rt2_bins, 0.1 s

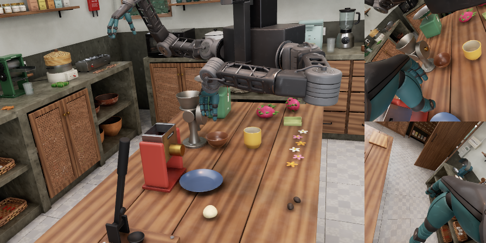R 355 -522 1381, 0 0 -100, 100 0 0, 96, tips 15 -12 123, 21 106 124, 4 106 125, -13 107 122. L 334 40 1089, 0 0 -100, 47 88 1, 49, tips 15 -15 124, 21 -79 125, 4 -79 125, -12 -79 122. Base. Camera 1183 969 1548, -56 -75 -35, -77 63 -9

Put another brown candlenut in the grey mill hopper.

0 128 128 128 128 128 128 0 128 128 128 128 128 128 128 128 128 128 128 128 130 146 121 128 128 128 124 128 128 128 128 128 128 128 128 128 128 128 128 128 128 128
